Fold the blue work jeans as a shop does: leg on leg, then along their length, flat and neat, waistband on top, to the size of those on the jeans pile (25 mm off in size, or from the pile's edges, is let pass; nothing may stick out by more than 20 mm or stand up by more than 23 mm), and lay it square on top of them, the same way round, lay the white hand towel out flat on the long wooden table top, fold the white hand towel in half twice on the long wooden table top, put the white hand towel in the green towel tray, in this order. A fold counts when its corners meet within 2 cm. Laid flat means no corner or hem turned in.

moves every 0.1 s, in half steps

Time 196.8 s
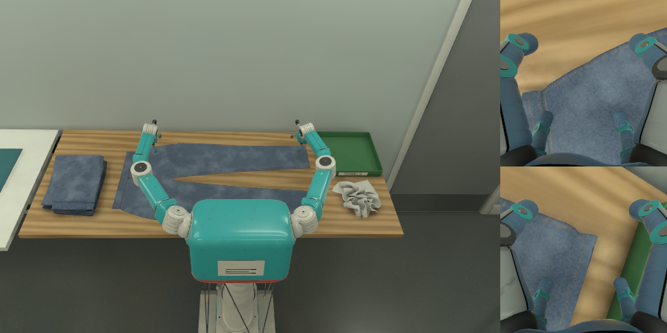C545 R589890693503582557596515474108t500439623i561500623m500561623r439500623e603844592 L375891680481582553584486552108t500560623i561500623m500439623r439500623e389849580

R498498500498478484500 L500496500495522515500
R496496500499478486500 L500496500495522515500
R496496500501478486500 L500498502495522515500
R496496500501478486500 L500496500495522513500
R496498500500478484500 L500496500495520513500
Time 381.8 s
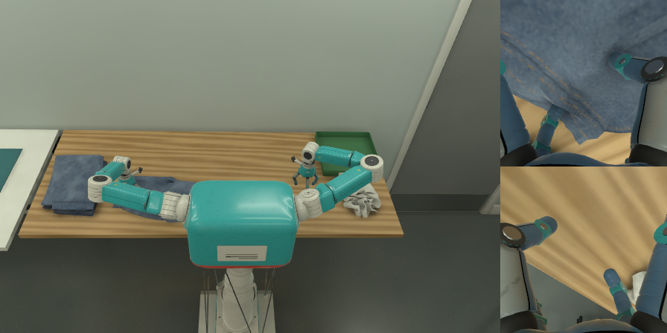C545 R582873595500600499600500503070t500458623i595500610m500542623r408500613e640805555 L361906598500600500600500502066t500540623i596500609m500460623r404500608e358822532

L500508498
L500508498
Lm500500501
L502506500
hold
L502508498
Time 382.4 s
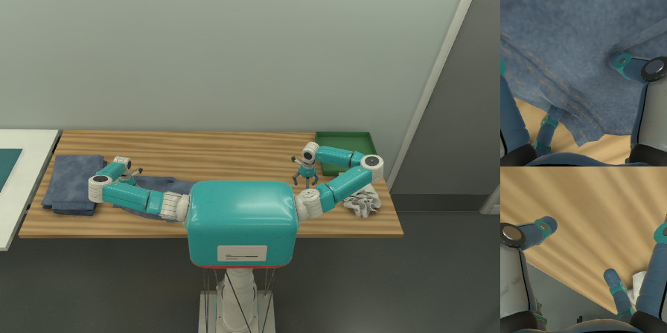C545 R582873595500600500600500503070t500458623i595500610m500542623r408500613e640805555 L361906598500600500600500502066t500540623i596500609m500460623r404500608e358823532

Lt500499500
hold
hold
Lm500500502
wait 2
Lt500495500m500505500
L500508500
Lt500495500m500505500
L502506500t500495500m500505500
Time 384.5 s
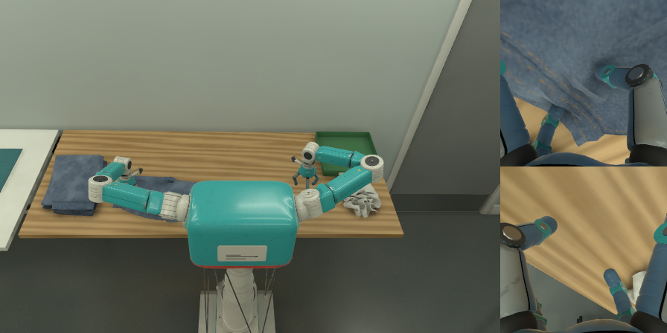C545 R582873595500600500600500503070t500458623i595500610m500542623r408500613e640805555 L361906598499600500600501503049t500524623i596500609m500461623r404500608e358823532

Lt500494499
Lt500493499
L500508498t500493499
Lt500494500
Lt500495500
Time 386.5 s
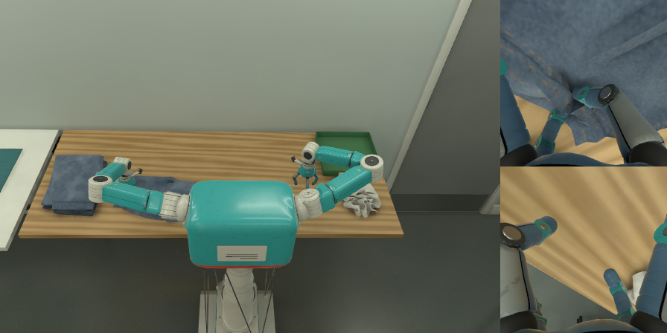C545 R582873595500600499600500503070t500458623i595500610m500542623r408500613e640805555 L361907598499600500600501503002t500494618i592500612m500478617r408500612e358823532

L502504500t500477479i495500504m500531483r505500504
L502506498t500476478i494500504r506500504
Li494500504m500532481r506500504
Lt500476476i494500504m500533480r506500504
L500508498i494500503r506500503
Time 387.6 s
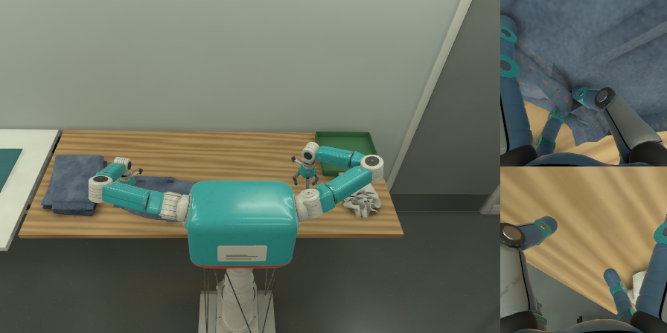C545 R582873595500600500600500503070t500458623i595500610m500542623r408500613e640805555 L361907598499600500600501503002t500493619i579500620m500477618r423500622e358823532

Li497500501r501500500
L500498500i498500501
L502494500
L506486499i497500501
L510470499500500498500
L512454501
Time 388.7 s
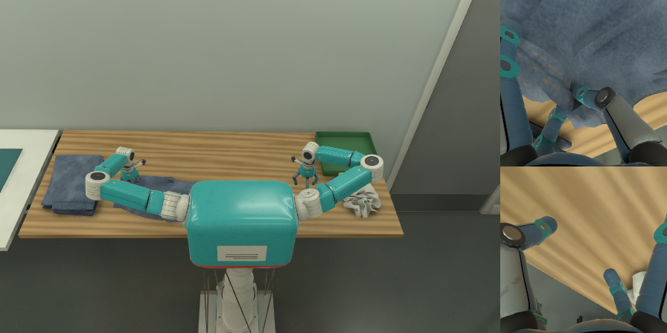C545 R582873595500600499600500503070t500458623i595500610m500542623r408500613e640805555 L368890598500600500600500503002t500494620i575500622m500478618r424500622e358815530

L520470500
L514478501
L508486499
L504492500
hold
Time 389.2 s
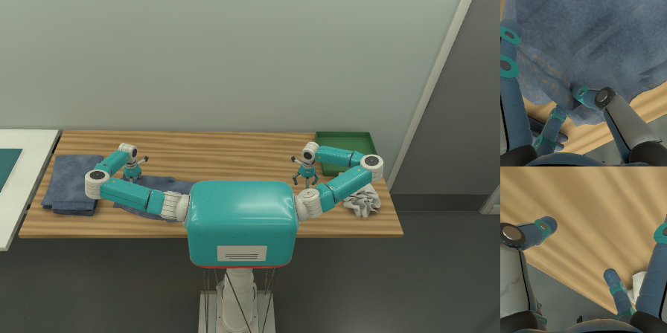C545 R582873595500600499600500503070t500458623i595500610m500542623r408500613e640805555 L372886598501600500600499503002t500494620i575500622m500478618r424500622e358813530

hold
hold
L504490498
L510480499
L518468500
L526456499
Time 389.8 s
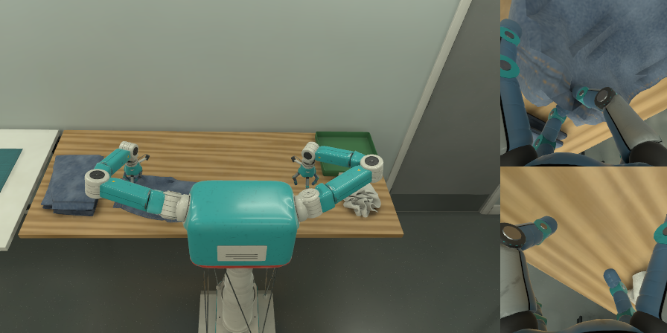C545 R582873595500600499600500503070t500458623i595500610m500542623r408500613e640805555 L374882598501600500600499503002t500494620i575500622m500478618r424500622e358812530

L536444500
L544438499
L546438501
L548438501
L550442501
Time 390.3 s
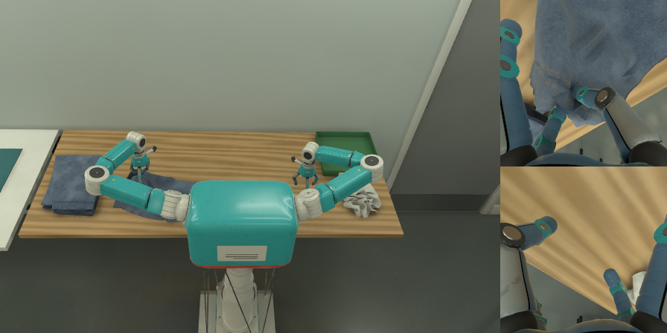C545 R582873595500600499600500503070t500458623i595500610m500542623r408500613e640805555 L385867598500600500600500503002t500494620i575500622m500478618r424500622e359809531

L552444501
L554448500
L554450500t500475475
L559452502500500502500
L559454502
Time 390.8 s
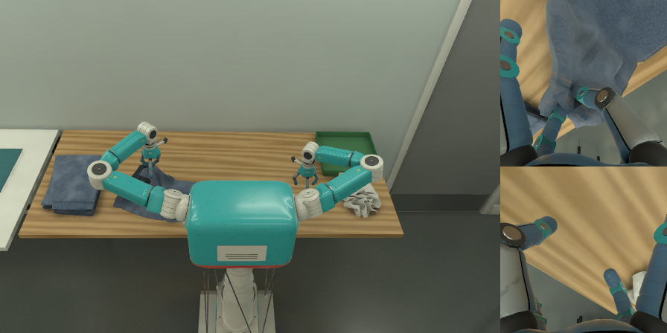C545 R582873595500600499600500503070t500458623i595500610m500542623r408500613e640805555 L400854599500600500600500503002t500494620i575500622m500478618r424500622e361808538

L562456500500500500500
L562456500
L564458501e521492544
L568460501
L568464501
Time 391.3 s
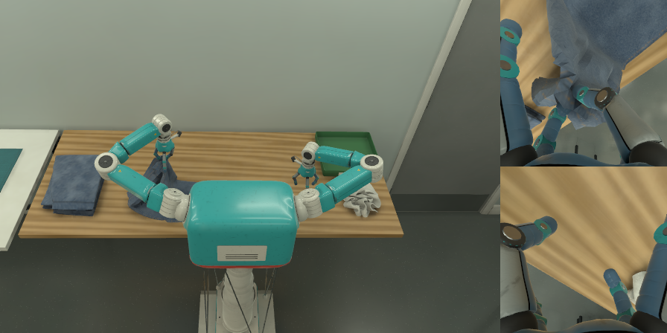C545 R582873595500600499600500503070t500458623i595500610m500542623r408500613e640805555 L417843599500600500600500503002t500494620i575500622m500478618r424500622e367807550

L562468500e529486543
L554474498e525474532
L544478499
L532484499
L520488500
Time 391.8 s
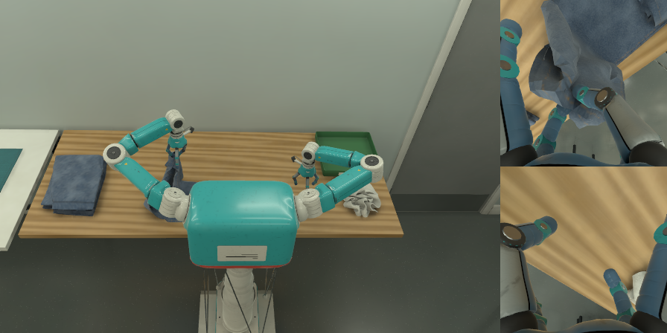C545 R582873595500600500600500503070t500458623i595500610m500542623r408500613e640805555 L430838599500600500600500503002t500494620i575500622m500478618r424500622e373803559

L510492499
hold
hold
hold
hold
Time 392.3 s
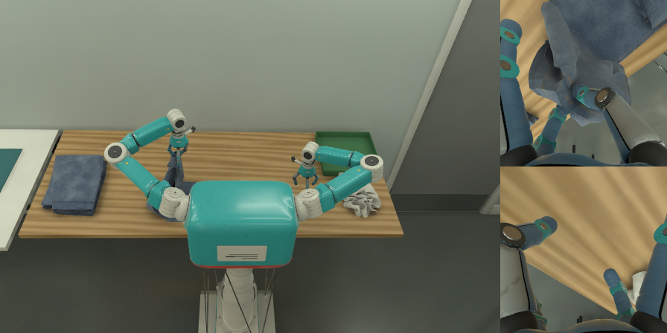C545 R582873595500600499600500503070t500458623i595500610m500542623r408500613e640805555 L431837599500600500600500503002t500494620i575500622m500478618r424500622e374803560

hold
hold
hold
hold
hold
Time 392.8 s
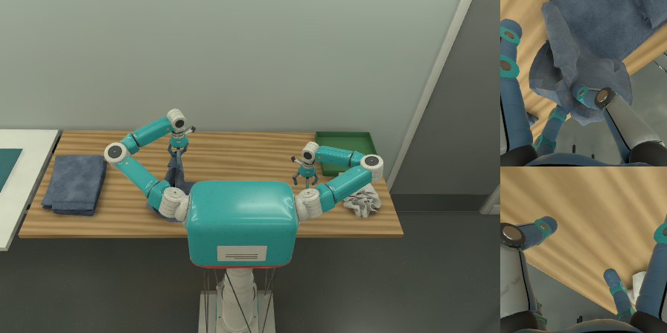C545 R582873595500600499600500503070t500458623i595500610m500542623r408500613e640805555 L431837599500600500600500503002t500494620i575500622m500478618r424500622e374803560

hold
hold
hold
hold
L492498499
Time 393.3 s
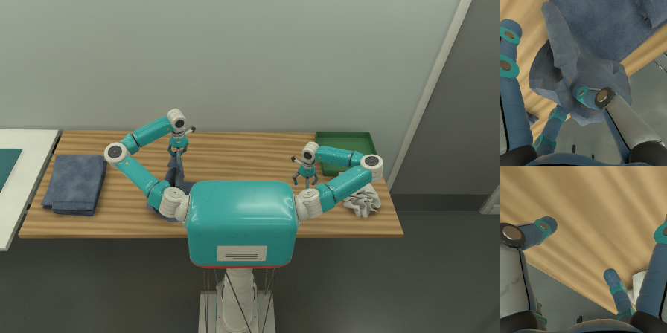C545 R582873595500600499600500503070t500458623i595500610m500542623r408500613e640805555 L431837599500600500600500503002t500494620i575500622m500478618r424500622e374803560

L482502498
L468508497
L456512499
L443518498
L435524497
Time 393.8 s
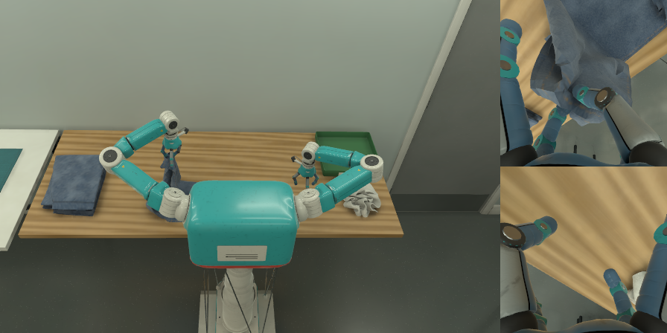C545 R582873595500600499600500503070t500458623i595500610m500542623r408500613e640805555 L422841600500600500600500503002t500494620i575500622m500478618r424500622e369804553

L433528497
L434530499
L436532499
L438534498
L439536496502500502500
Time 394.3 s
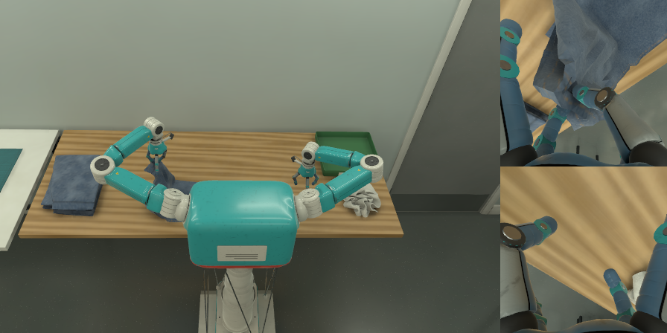C545 R582873595500600499600500503070t500458623i595500610m500542623r408500613e640805555 L404850600500600500600500503002t500494620i575500622m500478618r424500622e363806541

L443536496
L443538498
L445542498
L447544497
L450548499
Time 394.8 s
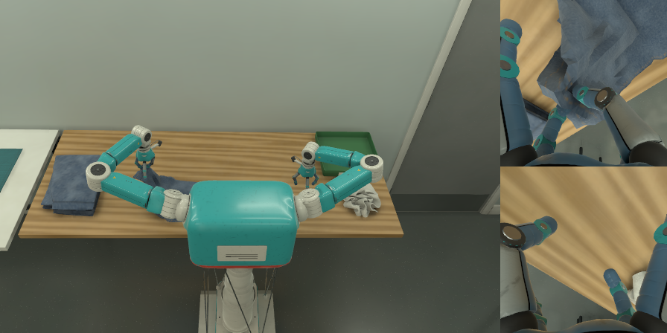C545 R582873595500600499600500503070t500458623i595500610m500542623r408500613e640805555 L389862599500600500600500503002t500494620i575500622m500478618r424500622e360807533

L452550499
L454554499
L456556499
L457556496
L457556496e498510496
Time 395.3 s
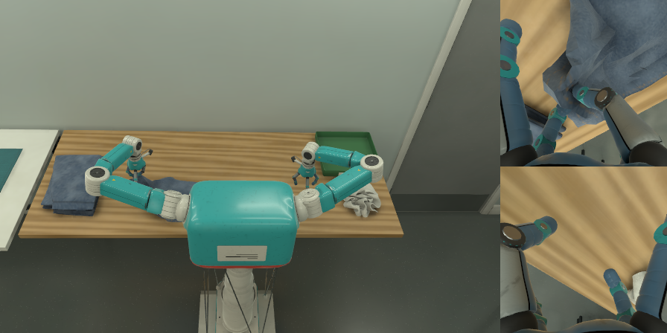C545 R582873595500600499600500503070t500458623i595500610m500542623r408500613e640805555 L376877599500600500600500503002t500494620i575500622m500478618r424500622e359810530

L458556498e498514500
L459556496e498520502
L461558496e498522502
L463556496e501520508
L469554495e501520508
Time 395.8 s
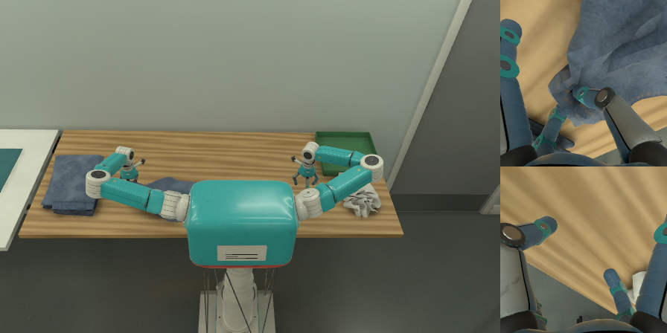C545 R582873595500600500600500503070t500458623i595500610m500542623r408500613e640805555 L366893599500600500600500503002t500494620i575500622m500478618r424500622e358815531

L477546494e498526504
L483536496e500518504
L489528495
L494518497
L496508496
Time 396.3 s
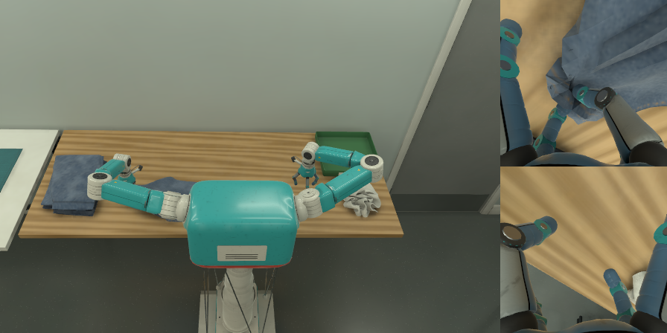C545 R582873595500600499600500503070t500458623i595500610m500542623r408500613e640805555 L362902598500600501600500503002t500494620i575500622m500478618r424500622e358819532

hold
L500498498
hold
Lt500476476i501500500m500532480
Lt500491490i506500497m500521491r495500498
Lt500515502i514500492m500494504r488500494
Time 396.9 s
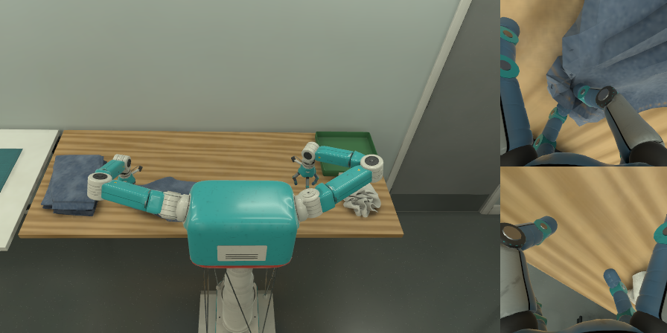C545 R582873595500600499600500503070t500458623i595500610m500542623r408500613e640805555 L361903598500600501600500503003t500497621i578500621m500480618r422500621e358819532

Lt500540505i515500491m500472505r485500491
Lt500554502i515500490m500465505r488500492
Lt500551497i510500492r491500493
Lt500538492m500488499r493500494
Lm500497499
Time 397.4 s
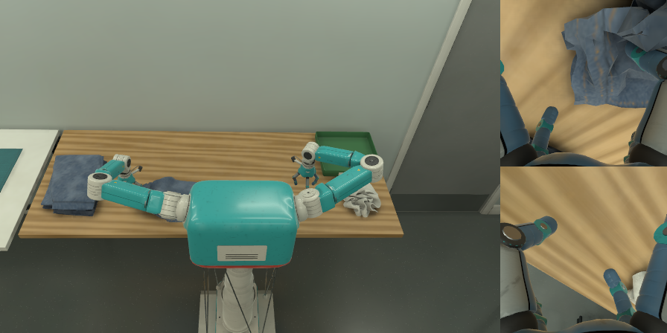C545 R582873595500600499600500503070t500458623i595500610m500542623r408500613e640805555 L361903598500600501600500503099t500560620i595500609m500448623r406500610e358819532

hold
Lt500503499i501500500
Lt500498501
Lt500495503
Lt500493503
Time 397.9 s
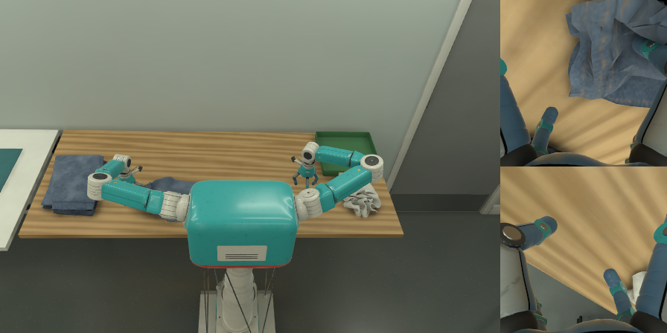C545 R582873595500600499600500503070t500458623i595500610m500542623r408500613e640805555 L361903598500600501600500503100t500562620i597500608m500448623r404500608e358819532

Lt500493503
Lt500493503
Lt500494502
Lt500495502
L502494498t500496501
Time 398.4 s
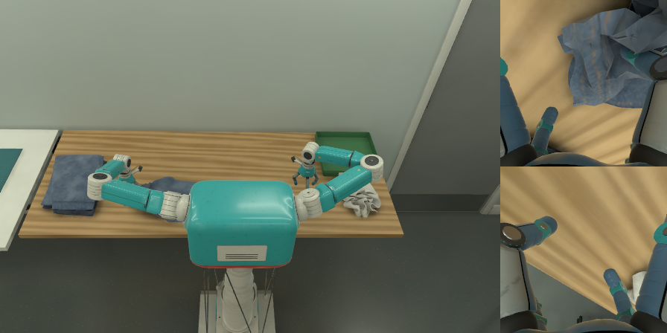C545 R582873595500600499600500503070t500458623i595500610m500542623r408500613e640805555 L361903598500600501600500503091t500553623i596500608m500448623r404500608e358819532

L502488498
L506478497500500498500
L508470497
L510468497t500501499
L510470495498502500500
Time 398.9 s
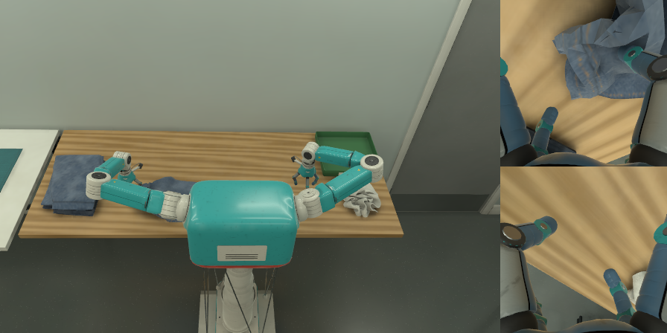C545 R582873595500600499600500503070t500458623i595500610m500542623r408500613e640805555 L363897598500600500600500503088t500550623i596500608m500448623r404500608e358816531

L508476495t500502500
L504482498500500500500
L502490498
hold
hold
hold
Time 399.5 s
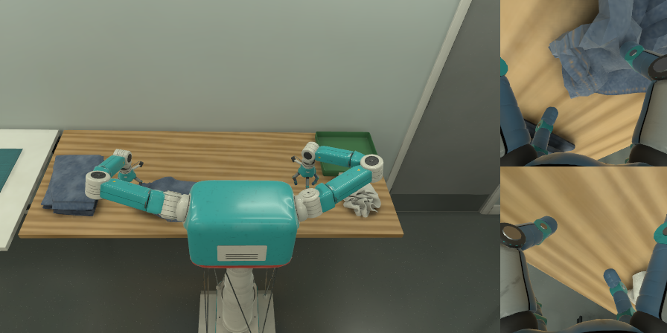C545 R582873595500600499600500503070t500458623i595500610m500542623r408500613e640805555 L364894597500600500600500502090t500552623i596500608m500448623r404500608e358815530

L498498500500502498500t500497500m500503500
L494496501498506496500t500489500m500511500
L488498499497512494500t500488500m500512500
L484498500495518490500m500512500
L482498500493522489500t500493499m500506500
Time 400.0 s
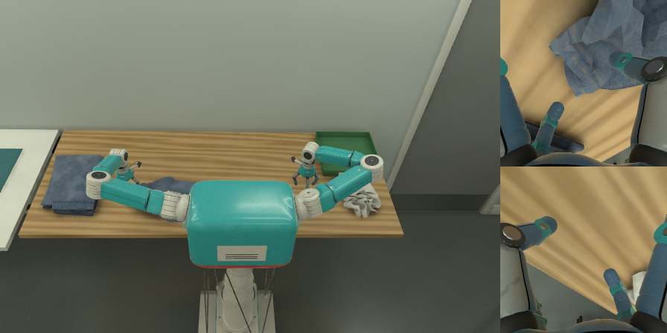C545 R582873595500600499600500503070t500458623i595500610m500542623r408500613e640805555 L361894597506600496599494492066t500540623i596500608m500460623r404500608e358816531

L480498500495524486500t500495500m500505500
L482498500495526486500t500495500m500505500
L484500498492526485500t500492498i499500501m500513497r501500501
L484500500492528485500t500498500i499500500m500502500r499500500
L486502499494528483500i500500499
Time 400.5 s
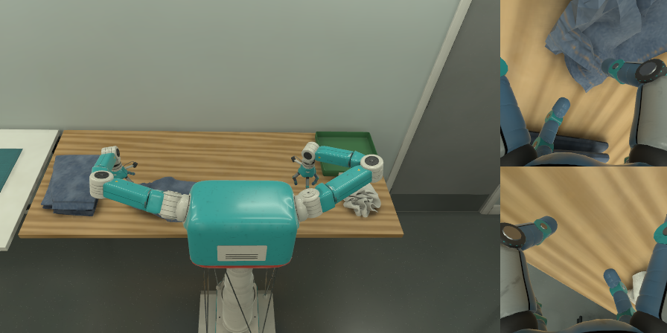C545 R582873595500600499600500503070t500458623i595500610m500542623r408500613e640805555 L357895597517598487593479469050t500532623i595500609m500469622r403500608e359820536

L488504497496528480500i501500499
L489508493496528480500
L491514493496528480500
L491516493496528480500
L495516494496524482500
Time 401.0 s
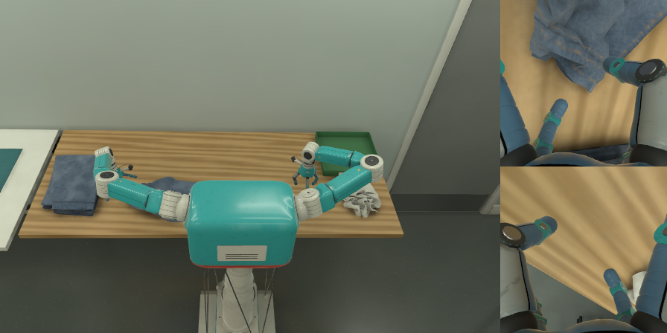C545 R582873595500600499600500503070t500458623i595500610m500542623r408500613e640805555 L354898596530593478578463449054t500534623i597500608m500466623r405500609e363828543

L499516494497518486500
L501516494
L502514496500504498500
L502510496
L502506498
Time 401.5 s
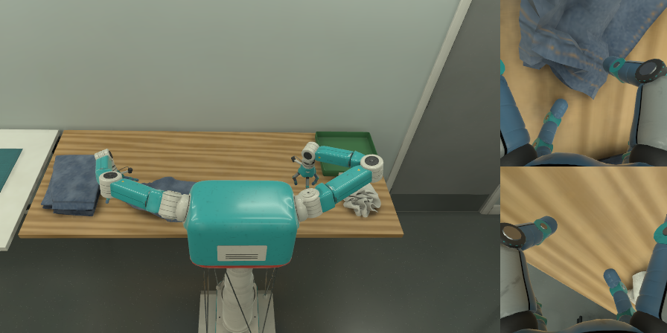C545 R582873595500600499600500503070t500458623i595500610m500542623r408500613e640805555 L355902595533590474571457443054t500534623i597500608m500466623r405500609e365832546

hold
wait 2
L502498498
L506500495
L509500491
L511500489500500502500
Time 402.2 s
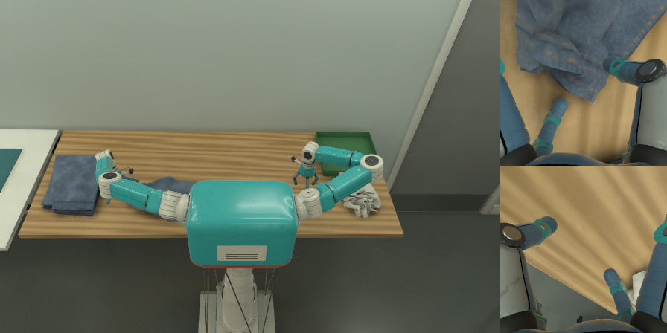C545 R582873595500600499600500503070t500458623i595500610m500542623r408500613e640805555 L356903594533591474571458444054t500534623i597500608m500466623r405500609e364832545

L512500485
L514500484
L516498484
L516498484
L515496488
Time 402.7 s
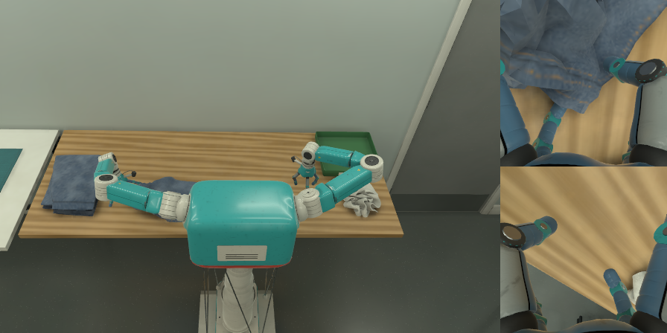C545 R582873595500600499600500503070t500458623i595500610m500542623r408500613e640805555 L360904590532591474571458443055t500534623i597500608m500466623r405500609e361829540

L513496491
L509498491
hold
L502498498
hold
hold
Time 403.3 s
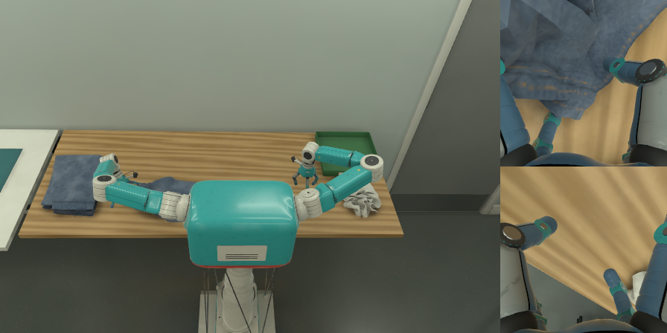C545 R582873595500600499600500503070t500458623i595500610m500542623r408500613e640805555 L362904589533591474571458444055t500534623i597500608m500465623r405500609e361828538

hold
L498496500t500497499m500504499r499500499
L496494502t500489497i496500503m500515496r501500501
L494494503t500495500i499500500m500504500r499500499
L494496503t500497501m500502501
L494496503t500499502i502500498m500501502
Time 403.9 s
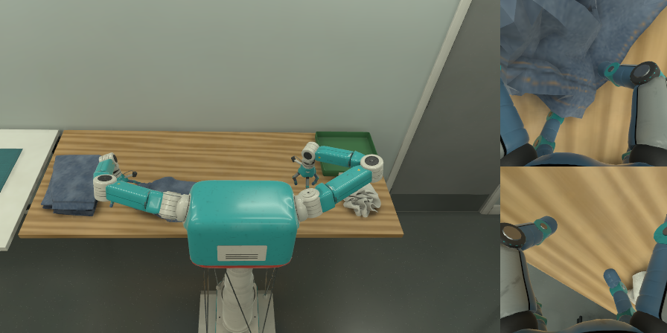C545 R582873595500600499600500503070t500458623i595500610m500542623r408500613e640805555 L361903590533591474571458443042t500527623i595500609m500472623r405500610e361829538

L494496503t500495499i501500500m500508498r499500499
L494494501t500497500i501500500m500502500r498500498
L496494500t500495500m500504500
L496494502r498500498
L494496505t500496500m500503501
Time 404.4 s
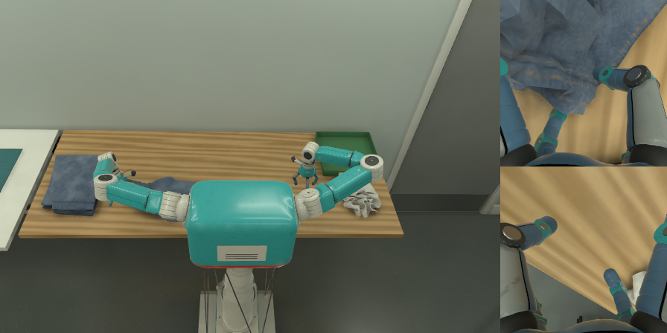C545 R582873595500600499600500503070t500458623i595500610m500542623r408500613e640805555 L359902591533591474571458444030t500521623i596500608m500478623r406500610e361829539

L494496503t500495500m500504500
L494496503m500508500
L494494503t500496500m500505500
L496494502t500495500m500505500
Lt500497499m500505498
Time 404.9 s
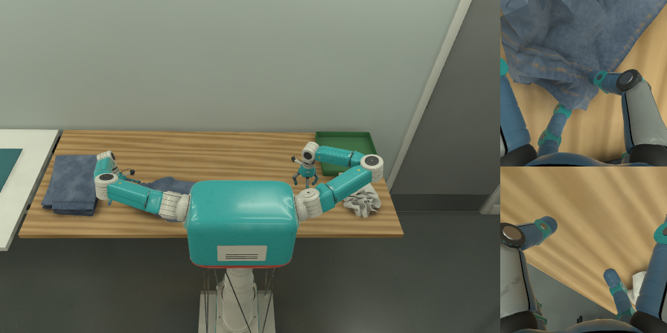C545 R582873595500600499600500503070t500458623i595500610m500542623r408500613e640805555 L358902592533591474571458443017t500515623i596500609m500484623r406500610e362829541

Lt500489494i498500502m500517491r500500499
Lt500497500i500500499m500502500r498500498
Lt500499502m500500503
Lt500501503i501500499m500497504
Lt500497501m500502501
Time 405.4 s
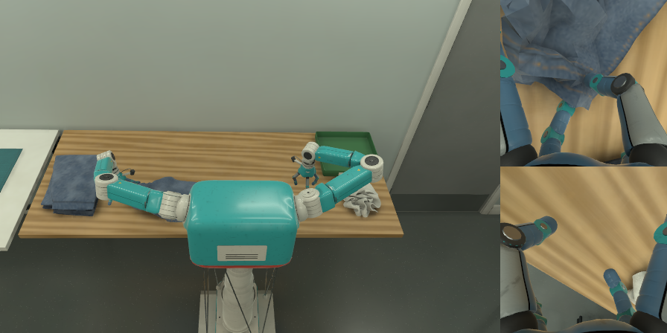C545 R582873595500600499600500503070t500458623i595500610m500542623r408500613e640805555 L358902592533591474571458443007t500510623i594500611m500489623r407500611e362829541

Lt500495500m500505500
Lt500495500m500505500
Lt500495500m500505500
Lt500494500m500507501
Lt500493499m500508501
